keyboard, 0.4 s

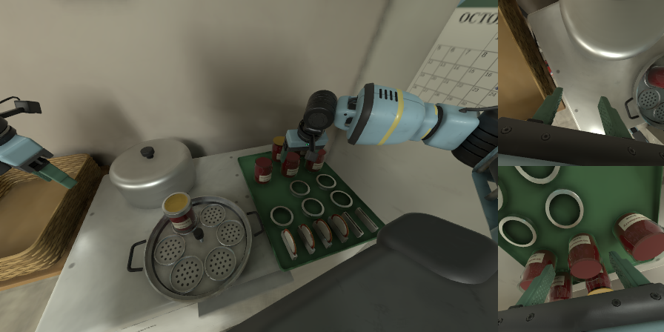R 164 381 459, -4 95 30, -99 0 -12, 88. L -439 289 272, 4 99 17, 95 1 -31, 58. Base. Camera 494, 0 68 74, 100 0 0

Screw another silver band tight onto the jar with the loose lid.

R> d14 f38 s47 k14 l1
